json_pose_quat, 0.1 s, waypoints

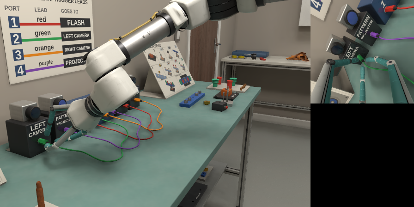R 696 239 54, 77 24 -59, -56 -17 -81, 26, tips 0 -19 198, 17 10 199, -16 11 199. Base. Camera -27 539 371, 68 -67 -28, -70 -71 0
{"arm": {"position": [0.696, 0.239, 0.054], "rotation": [0.366, -0.717, 0.529, -0.267], "gripper": 0.026, "thumb": [0.000, -0.019, 0.198], "index": [0.017, 0.010, 0.199], "middle": [-0.016, 0.011, 0.199]}, "base": [0.000, 0.000, 0.000]}

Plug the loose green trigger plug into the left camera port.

{"arm": {"position": [0.652, 0.214, 0.086], "rotation": [0.364, -0.718, 0.530, -0.267], "gripper": 0.057, "thumb": [0.000, -0.037, 0.199], "index": [0.031, 0.018, 0.199], "middle": [-0.031, 0.019, 0.199]}}
